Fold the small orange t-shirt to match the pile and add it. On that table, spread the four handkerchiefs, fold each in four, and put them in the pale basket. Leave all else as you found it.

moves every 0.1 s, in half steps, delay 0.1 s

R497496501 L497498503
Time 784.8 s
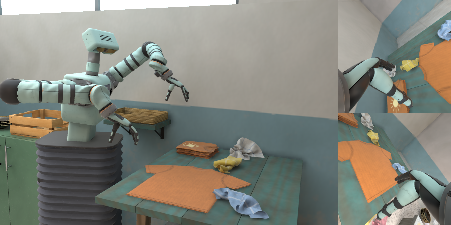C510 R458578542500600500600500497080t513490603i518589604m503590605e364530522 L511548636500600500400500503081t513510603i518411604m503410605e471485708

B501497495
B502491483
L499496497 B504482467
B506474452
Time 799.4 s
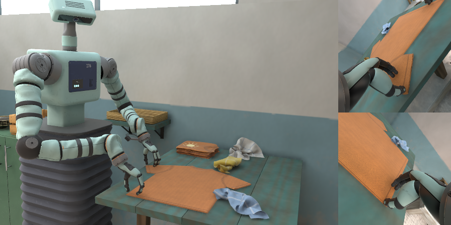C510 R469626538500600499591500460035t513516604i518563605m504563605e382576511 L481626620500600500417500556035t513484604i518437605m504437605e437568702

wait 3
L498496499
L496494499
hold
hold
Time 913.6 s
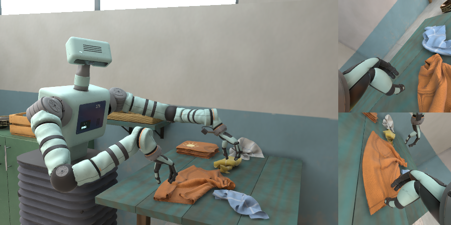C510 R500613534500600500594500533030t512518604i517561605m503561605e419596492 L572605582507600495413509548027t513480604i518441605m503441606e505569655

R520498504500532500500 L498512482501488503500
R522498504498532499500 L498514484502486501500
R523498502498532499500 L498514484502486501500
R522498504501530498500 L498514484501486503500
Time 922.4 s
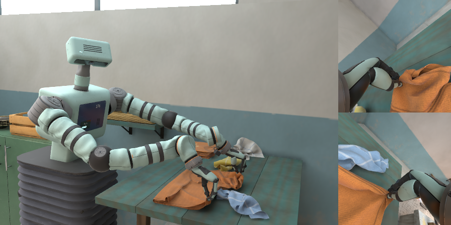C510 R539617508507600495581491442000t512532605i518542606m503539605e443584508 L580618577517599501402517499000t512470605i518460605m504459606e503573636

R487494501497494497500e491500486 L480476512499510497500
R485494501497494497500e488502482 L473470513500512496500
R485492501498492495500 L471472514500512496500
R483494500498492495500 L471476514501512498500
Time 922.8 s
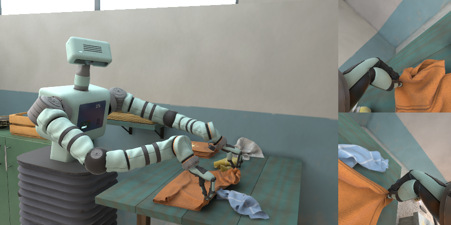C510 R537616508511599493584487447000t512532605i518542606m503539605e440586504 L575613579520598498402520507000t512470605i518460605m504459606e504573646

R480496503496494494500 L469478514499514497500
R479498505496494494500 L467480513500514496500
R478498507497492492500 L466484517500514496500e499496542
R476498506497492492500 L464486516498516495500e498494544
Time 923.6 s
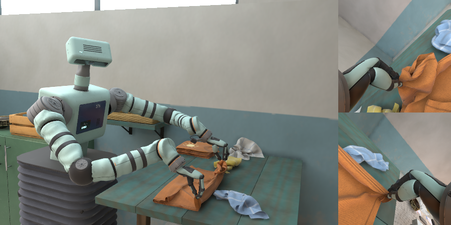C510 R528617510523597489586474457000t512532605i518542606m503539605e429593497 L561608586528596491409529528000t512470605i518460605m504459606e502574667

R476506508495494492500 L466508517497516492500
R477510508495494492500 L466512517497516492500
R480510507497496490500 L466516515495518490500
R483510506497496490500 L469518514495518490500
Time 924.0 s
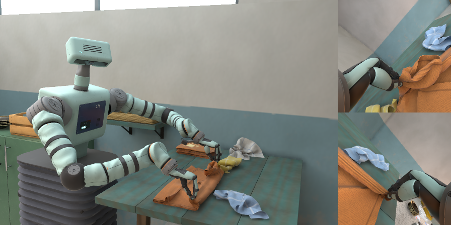C510 R524619512530594486586467461000t512532605i518542606m503539605e423597495 L554611589533593485415536539000t513470605i518460605m504460605e498576677

R483512506495498490500 L472522513497516492500t506460476
R485512505495500490500 L479524511497514492500
R490510505497500492500 L482522508496512494500m501514491
R492506503496500494500 L487516506497508497500
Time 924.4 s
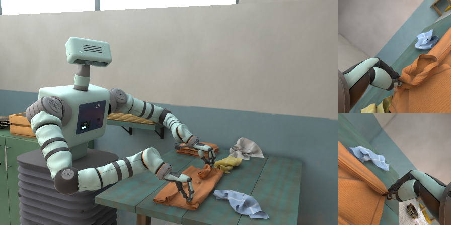C510 R521622513537591484584460463000t512532605i518542606m503539605e418600495 L549617591536591478422542547000t512469605i518460605m504461605e494578683

L492506503
R497498501501500498500 L496498500
L498498499498500499500
L498498499
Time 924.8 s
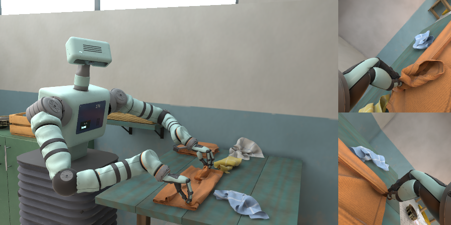C510 R521623513539591483583458463000t512532605i518542606m503539605e418601495 L549618591537590477423543548000t512469605i518460605m504461605e493579684

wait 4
R499496497
hold
hold
hold
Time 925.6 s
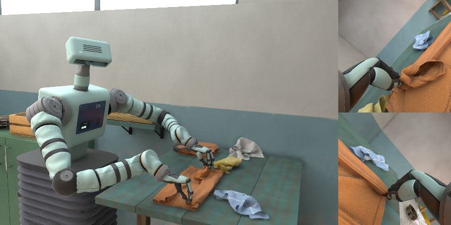C510 R521622513539591483583458463000t512532605i518542606m503539605e418601495 L549618591537590477423544547000t512469605i518460605m504461605e493579684

R496498500 L497500501502500501500
R496500500 L496504500
R496502500 L493508502503500503500
R496504500 L492512503502500505500e504494495
R495504502 L492514503502500505500
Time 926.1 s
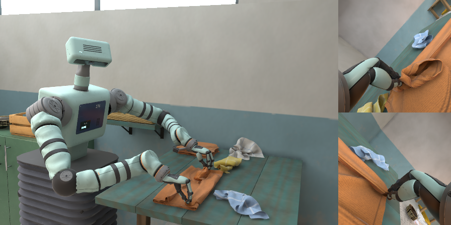C510 R520623513539591483583458463000t512532605i518542606m503539605e417601495 L548620592535591478423541548000t512469605i518460605m504461605e493579684

R495504502 L493514502504500506500
R496502500 L493512502
R497500501 L496506500501500503500
R497500501
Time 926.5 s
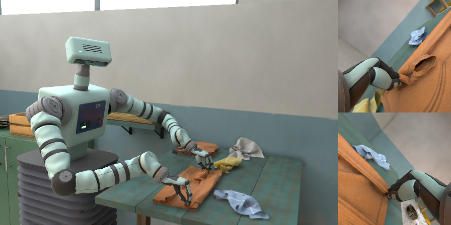C510 R520624513539591483583458463000t512532605i518542606m503539605e417602496 L547624592532593480421538549000t512469605i518460605m504461605e493579683

L497498501
Li495526483
hold
Rt506541475 Lt506461477i495525484
Rt504530484i498483491m501496496 Lt504472486i497516491m500506495
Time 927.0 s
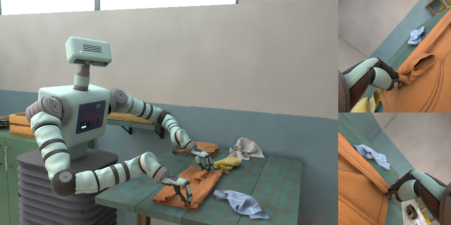C510 R520625514539591483583458463000t512532605i518542606m503539605e417602496 L547624592531593480421537549000t512469605i518460605m504461605e493579683

Rt501506496i499502499m500511500 Lt501495497i499494500m500490500
Rt500487499i500516500m500517501 Lt500512500i500482501m500482501
Rt500484500i500517499m501520501 Lt500515500i499480501m501480501
Rt500483500i500516499m501516500 Lt500516501i499483500m501485500
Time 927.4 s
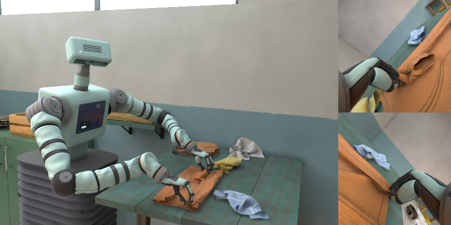C510 R520625514539591483583458463018t512524604i518555605m503555605e417602496 L547624592531593480421537549019t512476604i518445606m503445606e493579683

Rt500492500i500507500m500507500 Lt500507500i500493499m501493499
Rt500498500i500502500 Li500499499m501498500
hold
Ri500499500m500499500
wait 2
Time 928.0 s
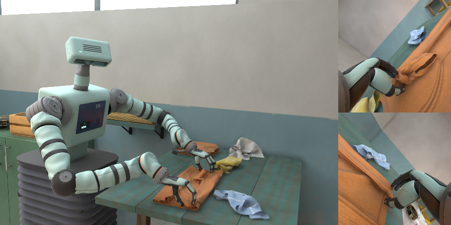C510 R520625514539591483583458463031t512517604i518561605m503561605e417602496 L547624592531593480421537549032t513482604i518439605m504438605e493579683

Lt500499500
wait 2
L498496499502500501500
R498496499501500503500
R496496499 L497496501501500503500
R496496500502500505500 L496496500502500505500
R493496502503500508500 L494496500505498508500
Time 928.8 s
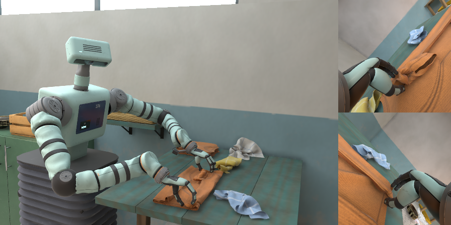C510 R520625513537592484584460463031t512517604i518561605m503561605e417602496 L546624593529594481420535549031t513482604i518439605m504438605e494578683

R490498505506500513500e510490495 L489498500508496512500
R483498506507500516500 L480498501511494517500
R478496507508500518500 L474498501512494520500
R476496506508500518500 L472498500511494517500
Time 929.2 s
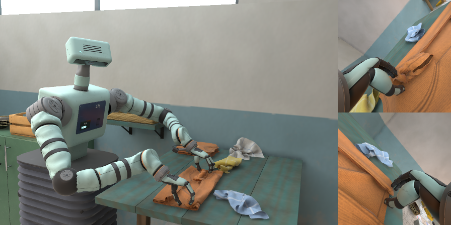C510 R517625515527595488587470461031t512517604i518561605m503561605e418600495 L543624593520597488415523548031t513482604i518439605m504438605e496576681

R476496508508500518500 L470498501511492517500
R478494507508500518500 L466496504509492516500
R479490505507500516500 L464496505508494514500
R480486507506500513500 L466494504506494513500
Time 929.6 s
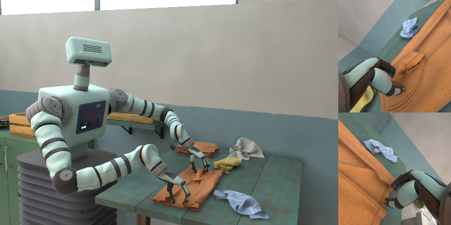C510 R512625516514599494590485460031t512517604i518561605m503561605e419600495 L536625594508600496411509545031t513482604i518439605m504438605e497574679

R481484505506498513500 L470494501506494511500
R481480504504492512500 L480492496505496508500
R484478502503486510500 L490490494502496505500
R486472503502478507500 L493480491501498503500
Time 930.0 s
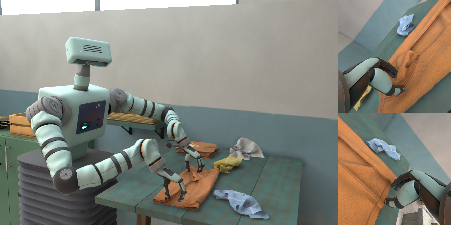C510 R507621517505600498593494464031t512517604i518561605m503561605e419598493 L531624594501600500409501541031t513482604i518439605m504438605e498573678

R487466501502474505500 L495466492
R487460501503472503500 L497454490
R489458502501472503500 L499450491
R491464501500478504500 L501456492
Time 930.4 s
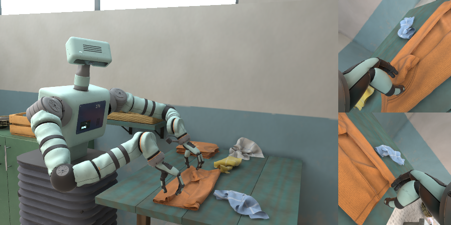C510 R505614518502600499599498483031t512517604i518561605m503561605e418593488 L530616592500600500409500541031t513482604i518439605m504438605e500569676

R496472500501484503500 L500466494
R496482499 L501480498
R497492501500498500500
hold
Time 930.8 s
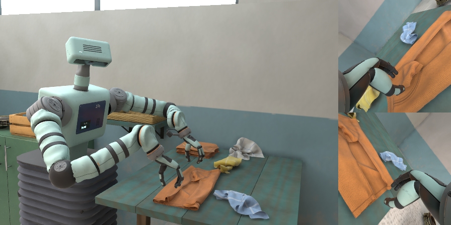C510 R504610518501600500600499493031t512517604i518561605m503561605e418591487 L531611591500600500409500541031t513482604i518439605m504438605e501567675

hold
B501500500
B508500500
B519499500
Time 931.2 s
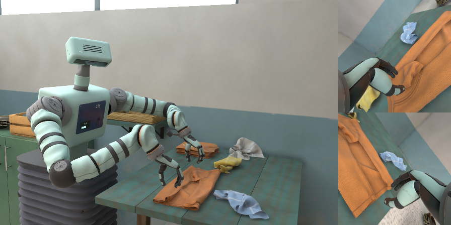C510 R504609518501600500600499493031t512517604i518561605m503561605e420591486 L531611591500600500409500541031t513482604i518439605m504438605e502567674

B526499500
B522500501
hold
hold
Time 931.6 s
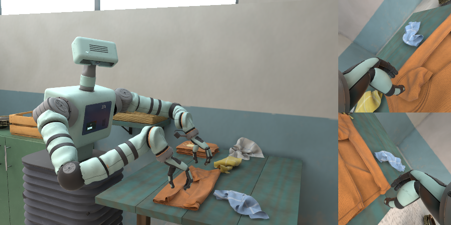C510 R515611513499600500600501493031t512517604i518561605m503561605e428591483 L541612586499600501409499541031t513482604i518439605m504438605e510567671

hold
R490492503500500500500
hold
hold
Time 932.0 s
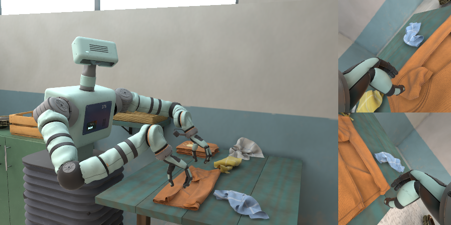C510 R512609515500600500600500493031t512517604i518561605m503561605e427591483 L538610587500600500409500541031t513482604i518439605m504438605e510567671

hold
L495494502
hold
hold
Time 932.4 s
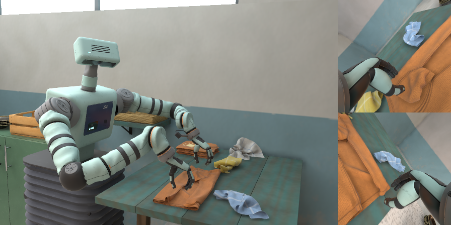C510 R513610514500600500600500493031t512517604i518561605m503561605e428591483 L540611587500600500409500541031t513482604i518439605m504438605e510567671

R495498502500496500500t500497500i500503500m500503500 L496498483500506500500t500503500i500497500m500497500
R490498505500492500500 L493498463500514500500
R483498506500488500500 L488496444500522500500
R477498508500484500500 L485496430500528500500
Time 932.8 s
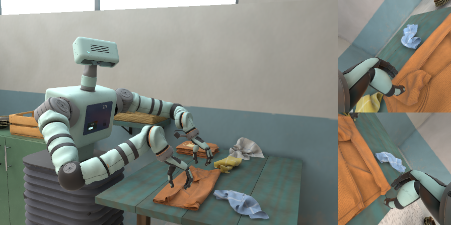C510 R511610515500600500600500498036t512515604i518564605m503564605e426591482 L539611581500600500412500547036t512484604i518436605m504436605e511568666

R477498510500482500500 L484496425498532499500
R479498511500482500500 L484494425498532499500
R478500513502482501500 L484496425498530499500
R478500513500482500500 L485496428498530499500
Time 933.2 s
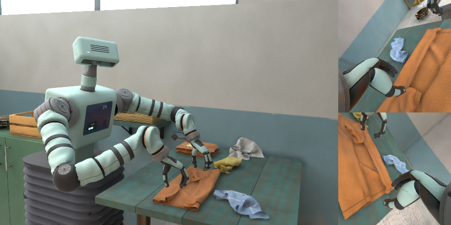C510 R507610517500600500599500511037t512515604i518564605m503564605e422591480 L535611564499600500426499567037t512485604i518436605m504436605e513571653

R480500514500482500500 L485496430499532497500
R480500512500482500500 L485496430499532497500
R480502512500482500500 L484496431498530499500
R480502514502482501500 L484496431498530499500
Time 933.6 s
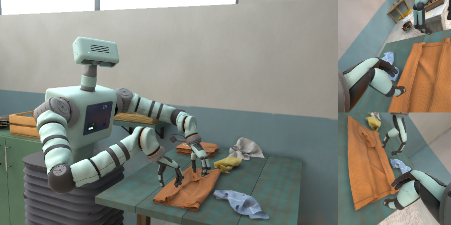C510 R502611520500600500597500525037t512515604i518564605m503564605e419592479 L533611548500600501444500583037t512485604i518436605m504436605e513572640

R480502514502482501500 L486498432500532500500
R482504512500482500500 L486498432498530499500
R483510515500484500500 L487504435498524499500
R483516515500484500500 L486516437498520499500
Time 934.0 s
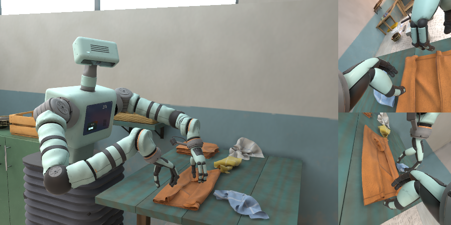C510 R499612522500600500592500538037t512515604i518564605m503564605e417593479 L530611533500600501464499593037t512485604i518436605m504435605e511571625

R483526517500484500500 L485528438498518499500
R485532518500484500500 L486536441498516499500
R488528515500488500500 L488534453498514499500
R491520512500492500500 L491526469498510499500
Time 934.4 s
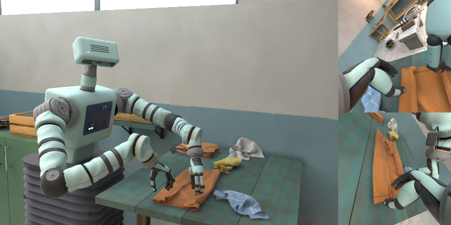C510 R495619526501600500587499549037t512515604i518564605m503564605e414597480 L527618519500600501477499597037t512485604i518436605m504435605e504574611

R495508507 L495512485
R499500504e502508507
hold
hold
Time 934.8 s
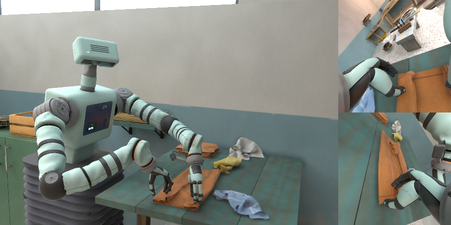C510 R495621526501600500586499551037t512515604i518564605m503564605e413598481 L526621515500600500480500598037t512485604i518436605m504435605e503574609

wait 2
R499498504 L500496504
R500498504 L502496505
R500496504
L499496504
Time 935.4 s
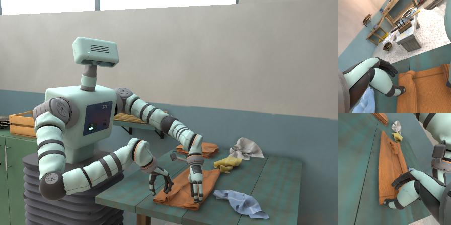C510 R495621527501600500586499551037t512515604i518564605m503564605e413598481 L527621516500600500480500598037t512485604i518436605m504435605e503574609

hold
hold
R500504504 L499502504
R502510505 L498510506
R505516504 L498516506
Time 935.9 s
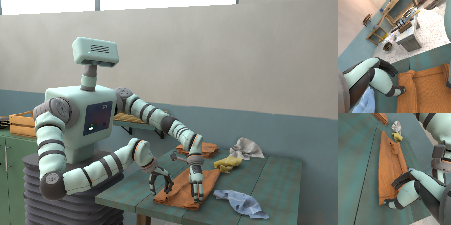C510 R495622527500600500586499551037t512515604i518564605m503564605e413599482 L527622516500600500480500598037t512485604i518436605m504435605e503575609

R505518504 L498518506
R500516504 L498516506
R499512504 L499512504
R499508502 L497508501
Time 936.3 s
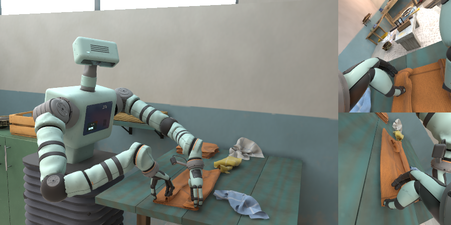C510 R496627527500600500586500551037t512514604i518564605m503564605e413601484 L527626516500600500480500598037t512485604i518436605m504435605e502577609

R499506502 L497506503
R499504502 L499504504
R499504502
L499502502t501501501
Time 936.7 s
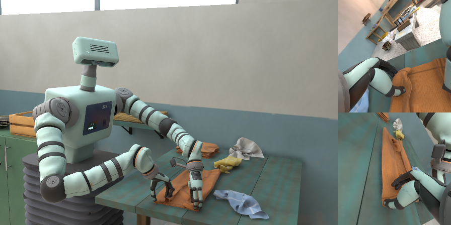C510 R496628528501600500586499551037t512514604i518564605m503564605e413602484 L527628516500600500480500598037t512485604i518435605m504435605e501578609

R500504500499498502500 Li500501501
Rm500501501 Lm499501500
Rt501500500
Rt500504501i500498501m500499501 Lt501497500i500504500m500503500
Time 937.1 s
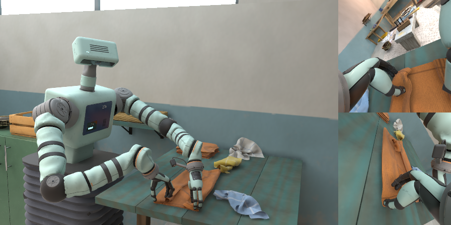C510 R496628528501600500586499552037t513514604i518564605m503563605e413601484 L526627516500600500480500598037t512485605i517436606m503436605e501578609

R501504503t500505500i500496500m500496500 L500502504t501494500i500507500m500505500
R503504503t500505500i500495500m500495500 L499502508i500507500m500505500
R503504503t500506500i500495500m500495500 Lt501494500i500507500m500505500
R503504503i500495500m500496500 L497502507t500494499i500508499m500505500
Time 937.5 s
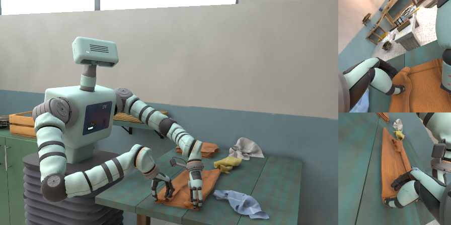C510 R497627528501600500585499552028t513518605i518560605m503559605e414601484 L527627517500600500480500598027t512481605i517443606m503441605e502578610

R505504504t500505500i500495500m500496500 L497502507t500494499i500508499m500505500
R505504504t500506500i500495500m500496501 L499502508t500494500i500507500m500505500
R503504503i500495500m500496501 Li500505500m500505500
R503504503t500506499i500495500m500496500 L500502506t501496500i500506500m500505500
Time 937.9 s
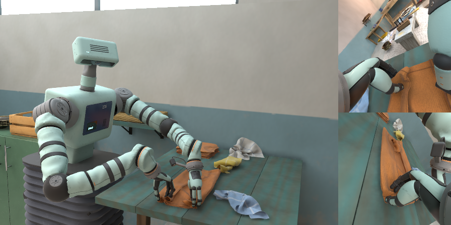C510 R498627529501600500585499552018t512524605i518554605m503554605e415601485 L526627518500600500480500598015t512476605i517451606m503448605e502578611

R505504504t500506500i500495500m500495500 L499502508t501494500i500507500m500505500
R505502504t500506500i500494500m500495500 L499502508t501493500i500507499m500505500
R503502503t501505500i500495500m500495500 L497502507t500494500i500508498m500505500
R503504503t501507500i500494500m500495500 L497502507t500492500i500507498m500506500
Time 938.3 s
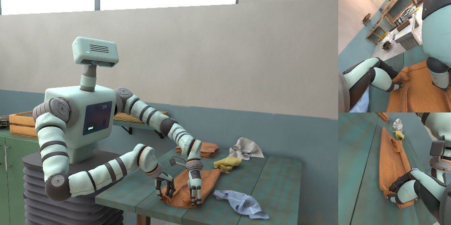C510 R499627529501600500585499552007t512528605i518548606m503548605e416601485 L526627519500600500480500598006t512472605i518456606m503453606e503579612

Rt500507499i500494500m500495500 Lt501496499i500503499m500506499
R499504502t500508499i500494499m500495500 Lt501497499m500507499
Rt500503499i500493498m500494500 Lt501493498i499505498m501503498
Rt501506498i500497499m500498499 Lt502478492i498513494m501506496
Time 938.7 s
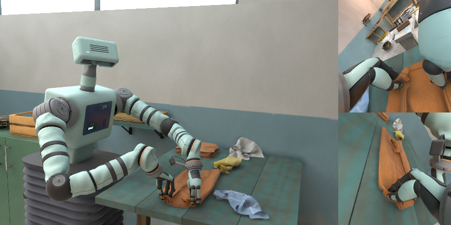C510 R500627530501600500585499552001t512529606i518543606m503544606e417601486 L526627519500600500480500598003t512473606i518458605m503456606e503579613

Rt502521492i499488495m501494496 Lt504464483i497521489m501511493
Rt504535483i497480490m501490494 Lt507456474i496527483m501514491
Rt506542474i496475484m501486492 Li496527484
Ri495476485
Rt507541475
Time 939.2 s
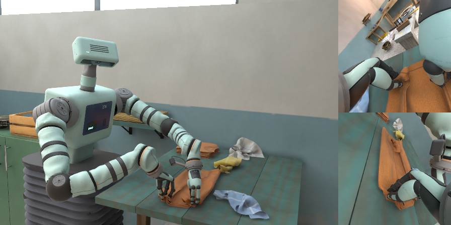C510 R499627530500600500585500552000t512532605i518540605m503544605e417601486 L526627519500600500480500598001t512471605i518458606m504456606e503579613

R500500500 L501500503
R499494502 L500492504500502500500
R499484502500498500500 L500482504500504500500
R500470504500496500500 L500470506500504500500
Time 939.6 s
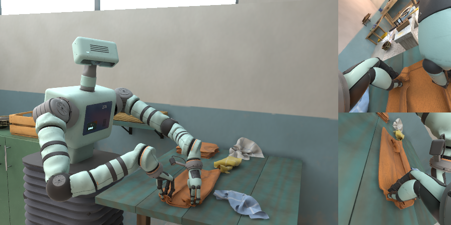C510 R499627530500600500585500552000t512533605i518541605m504544605e417601485 L526627520500600500481500598001t512470605i518458606m504456606e504578613

R502462507500494500500 L496462509498506499500
R500462511499492502500 L498462512496508499500
R502462511497492503500e528480500 L501462513496508500500
R504464512496492505500 L501462513496508500500
